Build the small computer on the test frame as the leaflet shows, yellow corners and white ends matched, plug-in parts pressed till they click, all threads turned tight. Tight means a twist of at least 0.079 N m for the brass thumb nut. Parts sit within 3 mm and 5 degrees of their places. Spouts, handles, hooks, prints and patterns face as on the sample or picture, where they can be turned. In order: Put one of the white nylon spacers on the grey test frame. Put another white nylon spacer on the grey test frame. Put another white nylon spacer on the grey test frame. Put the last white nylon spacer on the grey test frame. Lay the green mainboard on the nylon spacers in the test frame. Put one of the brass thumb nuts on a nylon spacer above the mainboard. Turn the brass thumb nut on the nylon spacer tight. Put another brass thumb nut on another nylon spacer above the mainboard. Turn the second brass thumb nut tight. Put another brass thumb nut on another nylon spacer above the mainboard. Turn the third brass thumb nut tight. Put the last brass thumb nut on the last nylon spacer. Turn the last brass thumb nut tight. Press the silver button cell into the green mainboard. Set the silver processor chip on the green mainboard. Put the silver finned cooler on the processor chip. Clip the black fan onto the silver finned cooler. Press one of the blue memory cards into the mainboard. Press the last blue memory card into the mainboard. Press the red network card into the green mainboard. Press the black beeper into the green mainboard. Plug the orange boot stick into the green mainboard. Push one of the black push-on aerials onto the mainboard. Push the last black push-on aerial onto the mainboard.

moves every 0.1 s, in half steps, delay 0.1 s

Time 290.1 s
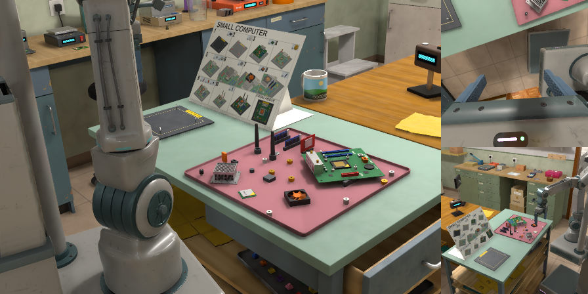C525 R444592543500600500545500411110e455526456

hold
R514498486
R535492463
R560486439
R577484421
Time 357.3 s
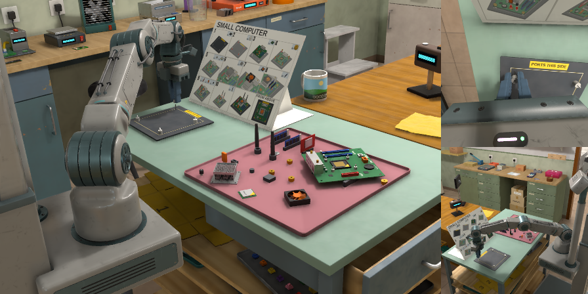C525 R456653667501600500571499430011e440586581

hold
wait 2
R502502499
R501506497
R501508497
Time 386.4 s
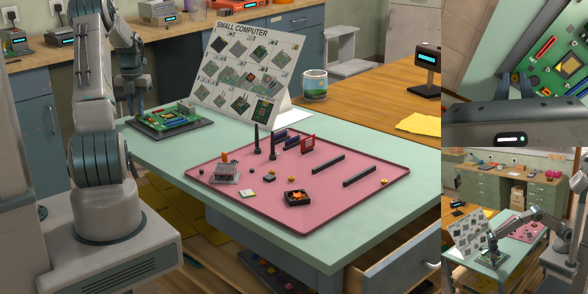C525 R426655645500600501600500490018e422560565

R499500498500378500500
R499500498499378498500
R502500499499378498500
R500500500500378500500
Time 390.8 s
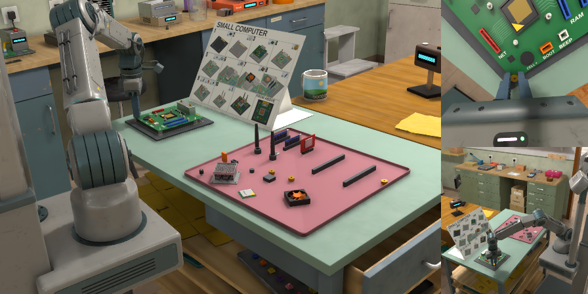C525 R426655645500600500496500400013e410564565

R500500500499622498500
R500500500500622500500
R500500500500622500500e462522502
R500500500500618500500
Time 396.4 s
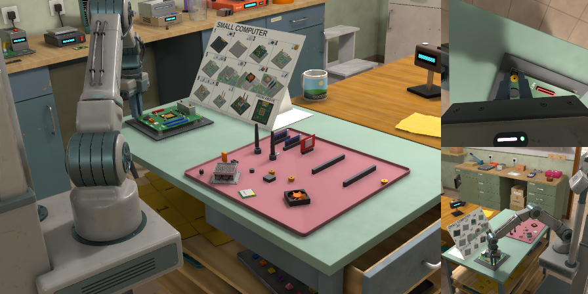C525 R426655645500600500555500583014e430560565

R500500500500622500500
R500500500500622500500
R500500500500622500500
R500500500500622500500
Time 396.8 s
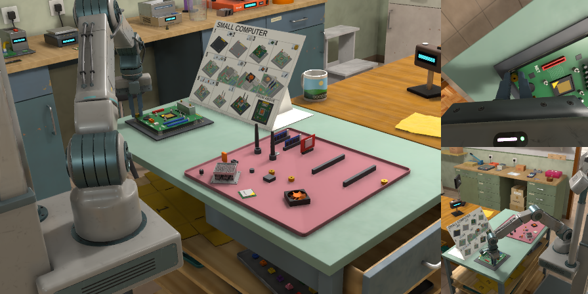C525 R426655645500600500599500512014e424560565

R500500500500622500500
R500500500500622500500e459508499
R500500500499622498500
R500500500499622498500
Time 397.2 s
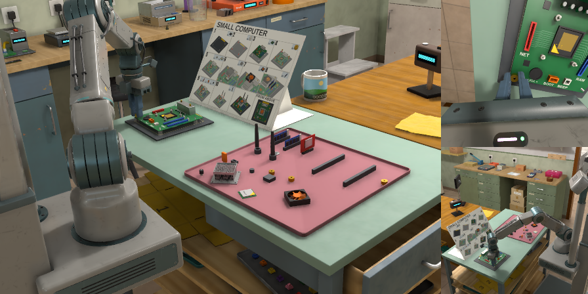C525 R426655645500600500573500432014e417561565

R500500500500622500500
R500500500500622500500
R500500500500622500500
R500500500500622500500
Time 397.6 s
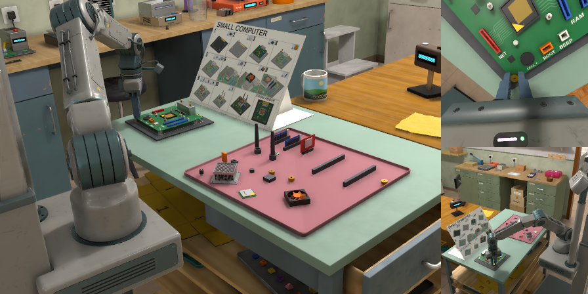C525 R426655645500600500496500400014e410564565

R500500500499622498500
R500498500499624498500e462520502
R500498500500624500500
R500498500500618500500
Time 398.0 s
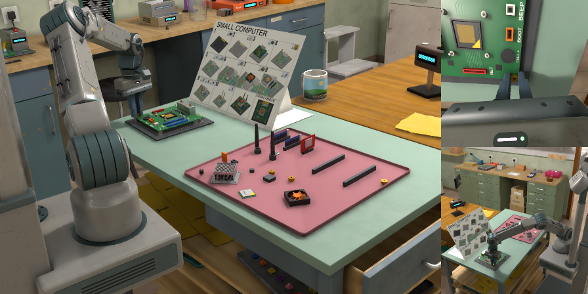C525 R426655645500600500421500439013e403567565

R500498500500600500500
R500498500500572500510
R500498500500518500505
R500500500500462500500e504498499
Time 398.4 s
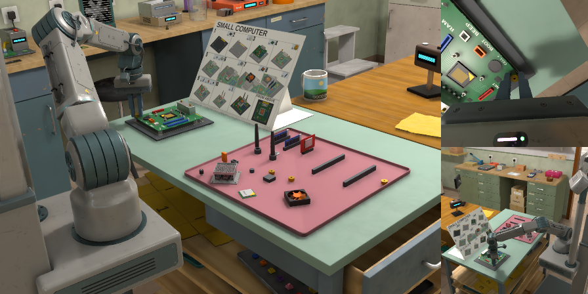C525 R426655645500600500400500505023e398570566

R502500499500416500500
R501502497500390500500
R502500499500380500500
R500500500500378500500
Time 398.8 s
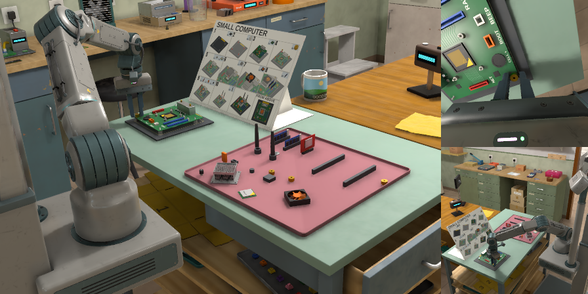C525 R426655645500600500409500458018e401568565

R500498500500378500500
R500498500500378500500
R502500499500378500500e528488500
R500500500500378500500
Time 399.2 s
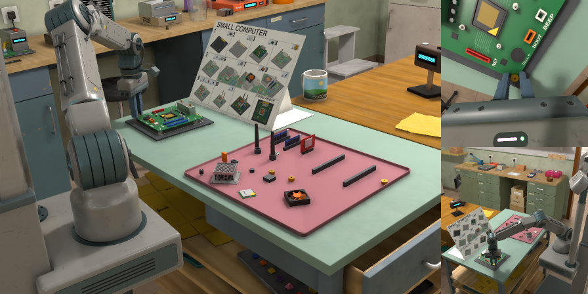C525 R426655645500600500473500404018e408564565

R499500498500378500500
R500498500500376500500
R500498500500376500500
R500500500500378500500
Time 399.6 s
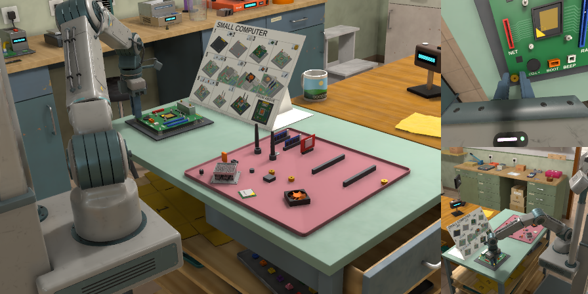C525 R426655645500600500556500417018e415562565

R501500497500378500500
R502500499500378500500e528496500
R500498500500378500500
R500500500499378498500
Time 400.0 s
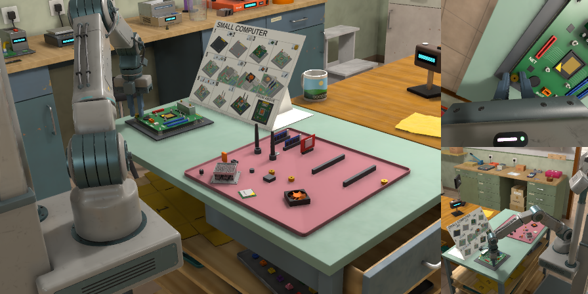C525 R426655645500600501599500489018e422560565

R500500500499378498500
R499500498500378500500
R500500500498378501500
R502498499500378500500
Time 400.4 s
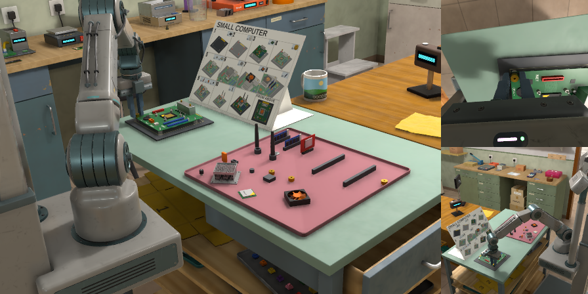C525 R426655645501600500572499569018e429560565

R500500500500378500500
R499500498500378500500
R500500500500378500500e527504503
R500500500500378500500
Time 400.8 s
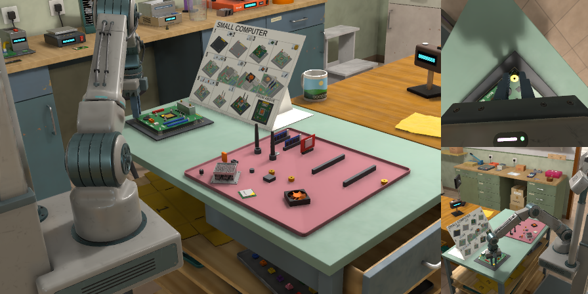C525 R426655645501600500494500600018e436560565

R500498500500378500500
R502500499500378500500
R502500499500378500500
R499500498500382500500
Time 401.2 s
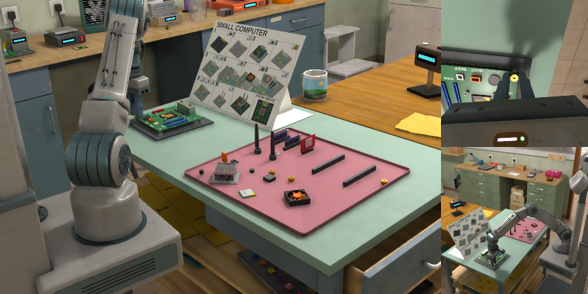C525 R426655645501600500420500560018e442562566

R500500500500400500500
R500500500500424500500
R500500500500456500500
hold
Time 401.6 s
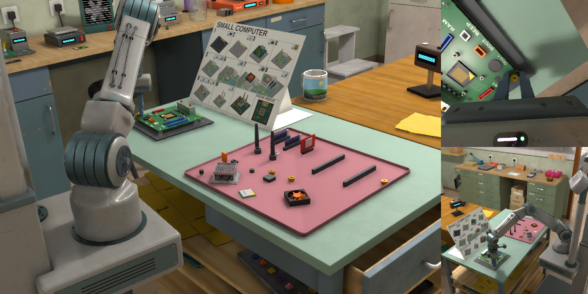C525 R426655645501600500400501494018e448564566

hold
hold
R500500500500528500482
R500500500500556500500
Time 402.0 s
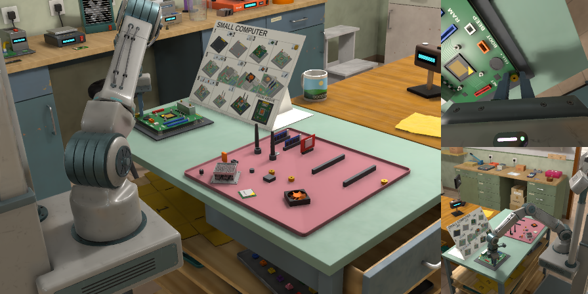C525 R426655645501600500401501486018e449564566

R500500500500588500500
R500500500500608500500e464488496
R500500500500620500500
R500500500500622500500
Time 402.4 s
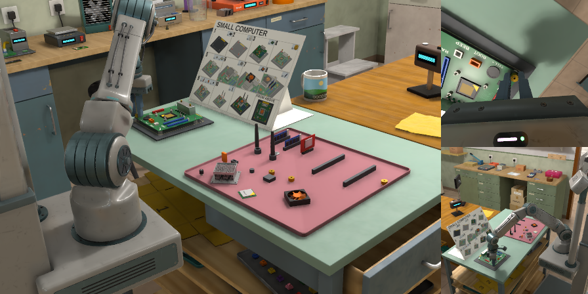C525 R426655645501600500409500541014e444562566

R500500500500622500500
R500500500500622500500
R500500500500622500500
R500500500500622500500
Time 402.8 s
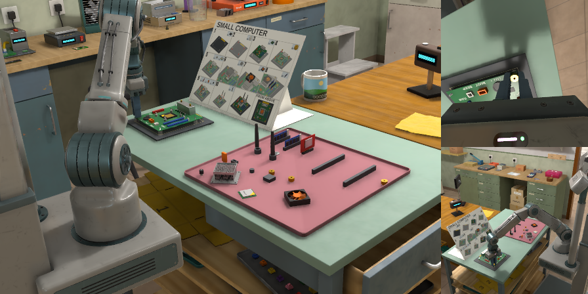C525 R426655645500600500472500596014e437561566

R500500500500622500500
R500500500500624500500e459496499
R500500500500624500500
R500500500499622498500
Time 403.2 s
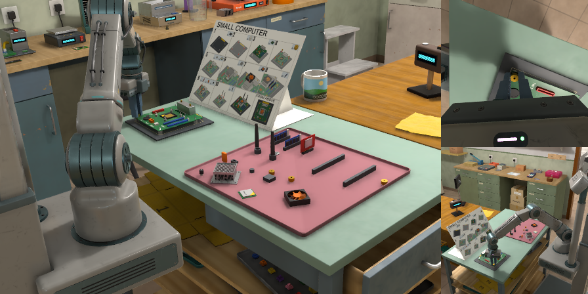C525 R426655645500600500555500583014e431560565

R500500500499622498500
R500500500500622500500
R500500500500622500500
R500500500500622500500
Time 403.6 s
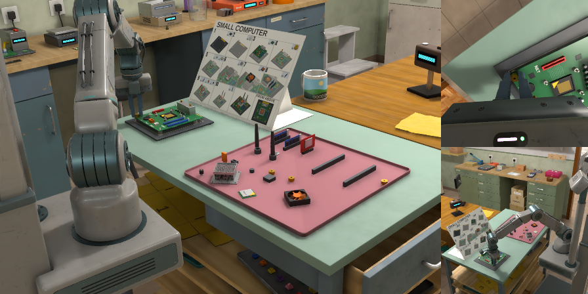C525 R426655645500600500599500512014e424560565

R500500500500622500500
R500500500500622500500e461510500
R500500500500622500500
R500500500499622498500
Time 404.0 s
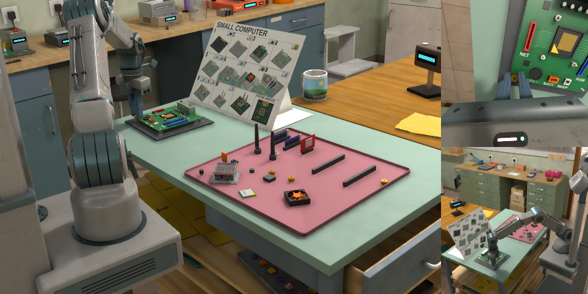C525 R426655645500600500573500432014e417561565

R500500500499622498500
R500500500500622500500
R500500500500622500500
R500500500500500500500
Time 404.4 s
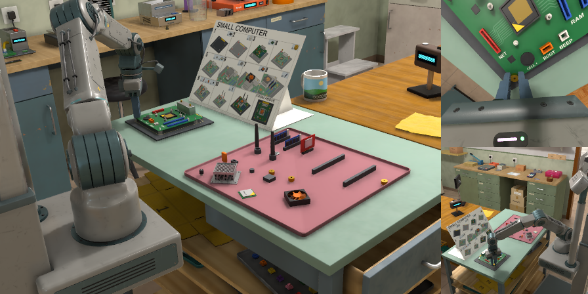C525 R426655645500600500496500400014e410563565

hold
hold
hold
hold
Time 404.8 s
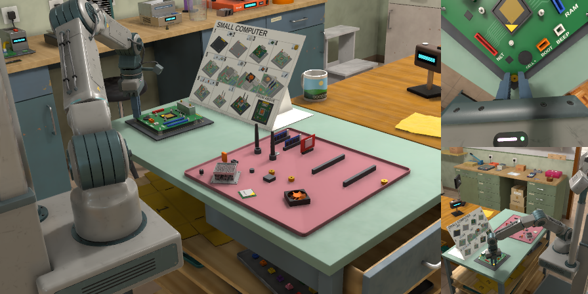C525 R426655645500600500495500400013e410563565

R500500500500500500500
R500500500500510500500
R500500500500520500500
R500500500500518500500
hold
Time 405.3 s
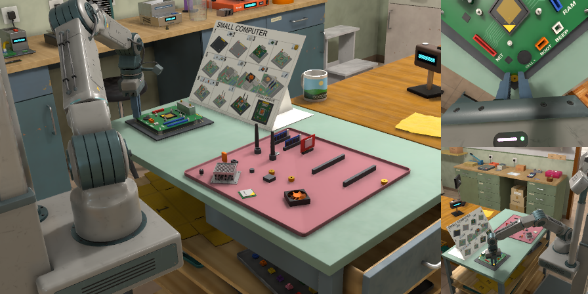C525 R426655645500600500489500401013e410564565

hold
hold
hold
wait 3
R500502500500512500500
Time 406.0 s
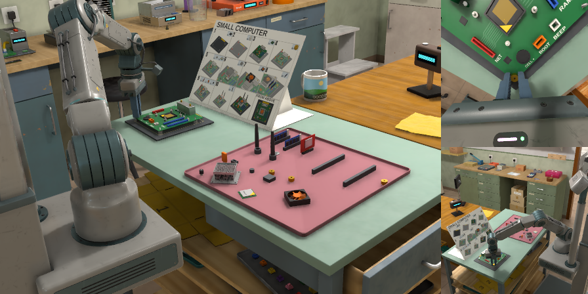C525 R426655645500600500486500401013e410564565

R500502500500522500500
R500502500500518500500
hold
hold
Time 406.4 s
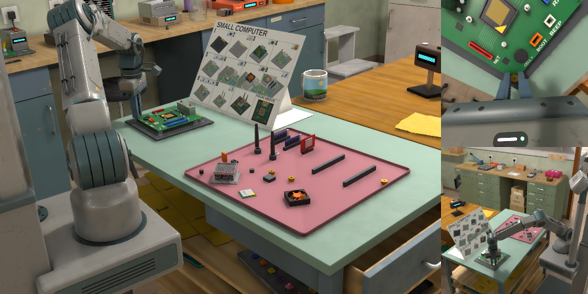C525 R426655645500600500476500403013e409564565

R500502500500502500510
R500502500500502500505
hold
hold
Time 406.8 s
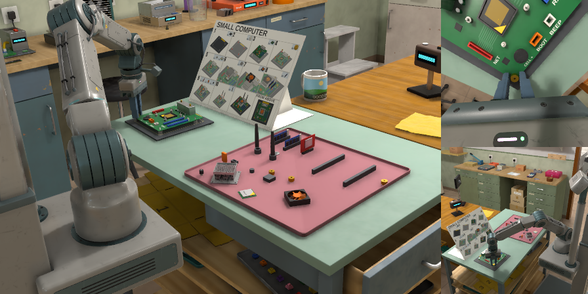C525 R426656645500600500475500403018e409564565

R501494497
R503470497500498500500
R507446491500494500500
R524440474500488500500
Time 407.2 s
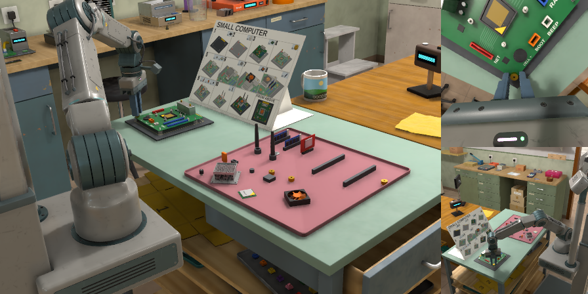C525 R427652644500600500476500403018e409563564

R544454453500482500507e517452461
R568474431500476500500e525446454
R582492417500468500500e536444450
R592502409500462500500e545446451
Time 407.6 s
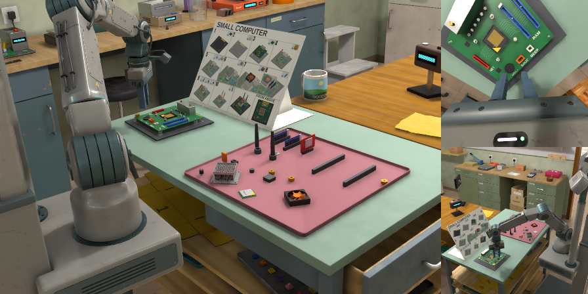C525 R437644634500600500490500400025e413554557

R591504408500458500500
R589504408500454500500
R588504406497450499500
R591506408497448499500
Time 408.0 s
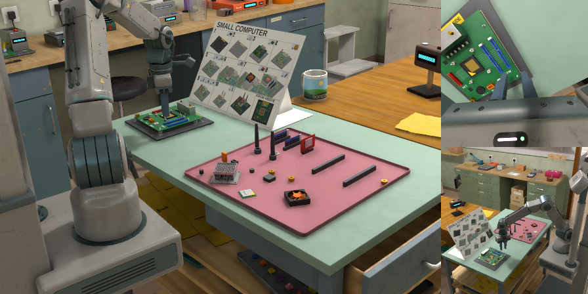C525 R455645615500600501521501402025e423543546

R591506408500448500500
R589506408500446500500
R589504408500446500500
R589504408500444500500
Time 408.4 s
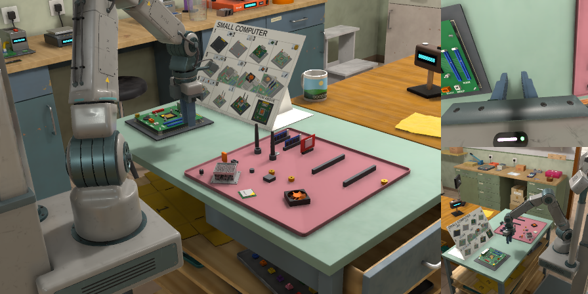C525 R474647596500600501556501417025e434537537

R591504408499446498500e538488464
R589506408497446499500e534492470
R587506409497448499500e537494473
R591506408500450500500e541496474
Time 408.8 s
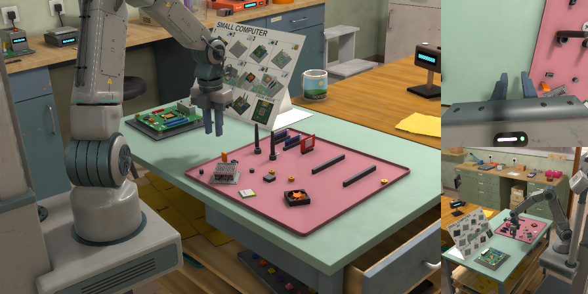C525 R492648577500600500583500444025e442534529

R590506406500452500500
R589506408500454500500
R590506410499458498500
R586510412499464498500
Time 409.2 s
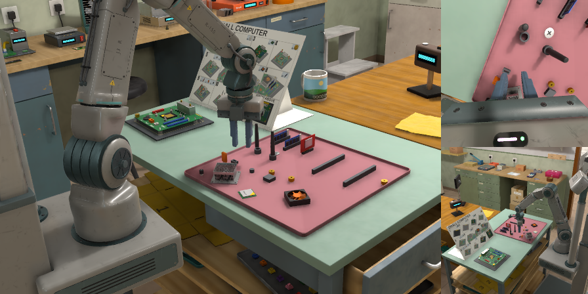C525 R510649558500600501597501474025e451534524

R578516419499470498500
R560528439500478500500
R539534462500486500500
R517526483500492500500
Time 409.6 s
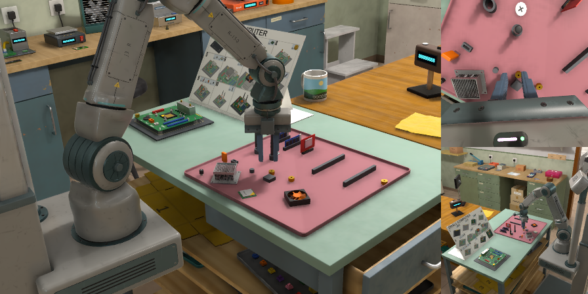C525 R524653543500600501600500493025e461536521

R506510493
hold
hold
R497502499497502499500
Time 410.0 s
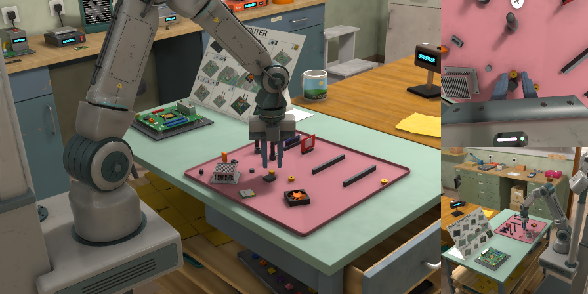C525 R526656541500600501600500495025e464537522

R495504498
R495512498
R499518498
R502518499
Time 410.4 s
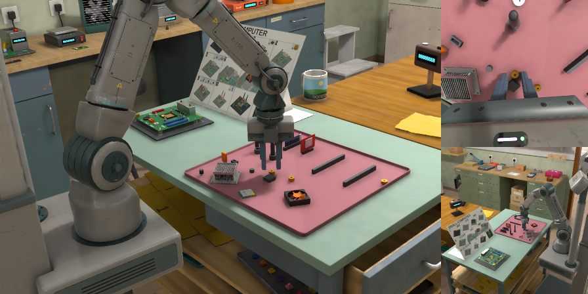C525 R525657541500600500600500494025e464537522

R500514500
R500510500
R500508500
hold
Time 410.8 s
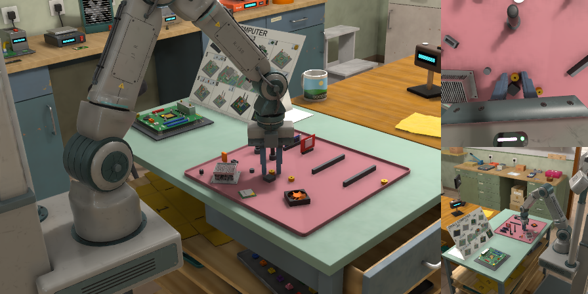C525 R525660541500600500600500494025e466538524

hold
R500500500500500500475
hold
hold
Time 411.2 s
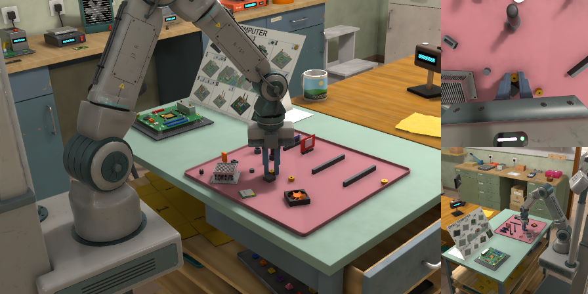C525 R525660541500600500600500494014e466539524

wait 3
R497470503500494500500
R491444510500484500500
R473434525500468500500
R454448543500454500500
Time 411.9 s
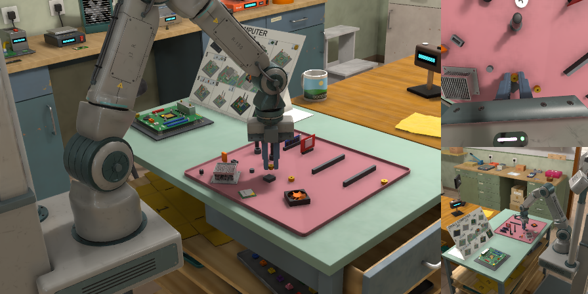C525 R524655542501600500600499499014e463536521

R437466560500440500500
R426484569500430500500e463488497
R426496569500424500500e470494505
R429500568500422500500
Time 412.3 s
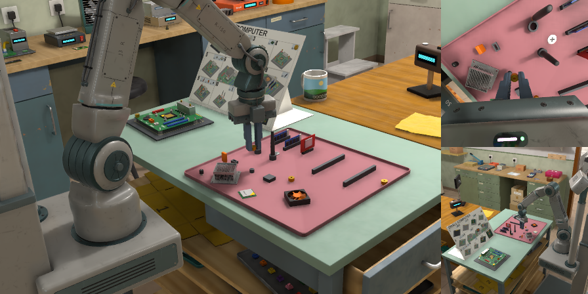C525 R513647553501600500592499538014e454533518

R435500561500422500500
R437500560500422500500
R438500558501422502500
R440500557501422502500
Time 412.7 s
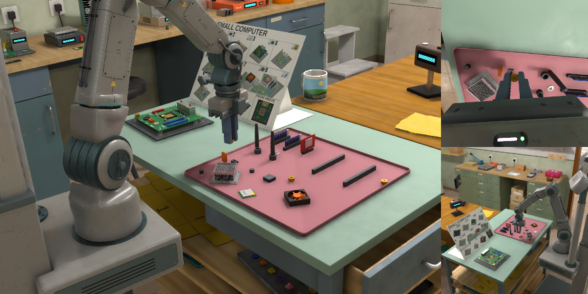C525 R499647566501600500558499582014e450532519

R442500556500424500500
R442500556500424500500
R442500554500422500500
R442500554500422500500
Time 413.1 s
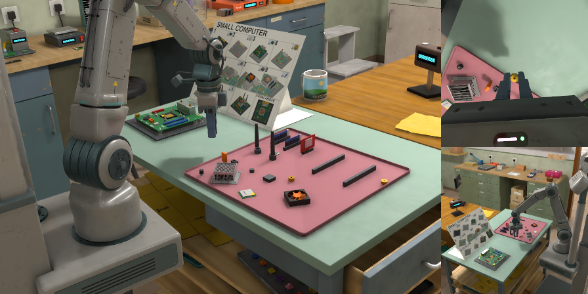C525 R487647578501600500506500600014e449532521

R440500557500422500500
R438500558501424502500
R437500558501424502500
R435500561500422500500e493512533
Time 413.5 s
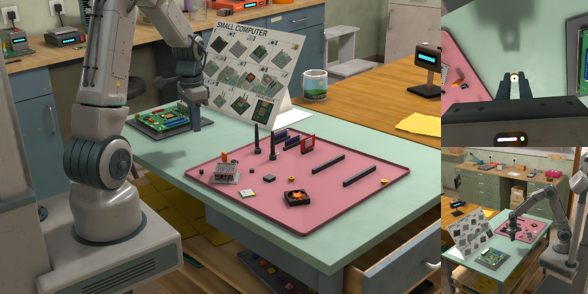C525 R475647589501600500453500588014e449534525

R431500567500422500500
R426502569500424500500
R425504572501428502500
R425510572501434502500
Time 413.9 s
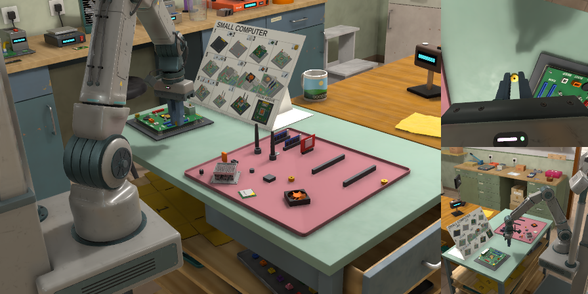C525 R461647603501600500413501550014e448537533

R440524557500450500500
R460532536502468499500e512526538
R483524517502486499500
hold
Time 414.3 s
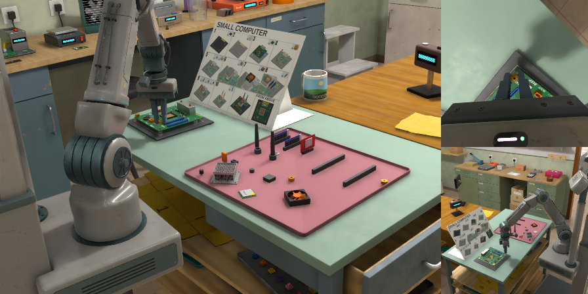C525 R448651615501600500401501515014e449542542

hold
R499500498
hold
R499504498
